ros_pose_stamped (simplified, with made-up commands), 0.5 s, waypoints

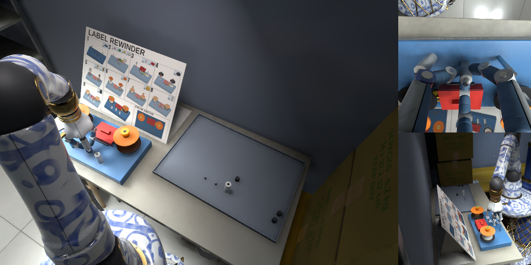R 407 206 67, 0 0 -100, 76 65 0, 11, tips 0 -13 146, 14 8 146, -10 6 146. Camera -12 -192 756, 61 5 -79, 12 -99 4
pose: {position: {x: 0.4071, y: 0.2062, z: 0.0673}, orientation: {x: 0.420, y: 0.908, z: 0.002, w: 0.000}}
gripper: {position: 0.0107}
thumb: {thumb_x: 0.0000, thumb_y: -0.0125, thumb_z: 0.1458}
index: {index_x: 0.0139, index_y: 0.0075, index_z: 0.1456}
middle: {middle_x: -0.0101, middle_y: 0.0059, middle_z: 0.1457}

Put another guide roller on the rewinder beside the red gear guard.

pose: {position: {x: 0.4069, y: 0.2061, z: 0.0674}, orientation: {x: 0.419, y: 0.908, z: 0.002, w: 0.000}}
gripper: {position: 0.0222}
thumb: {thumb_x: 0.0000, thumb_y: -0.0186, thumb_z: 0.1461}
index: {index_x: 0.0181, index_y: 0.0103, index_z: 0.1461}
middle: {middle_x: -0.0145, middle_y: 0.0086, middle_z: 0.1464}
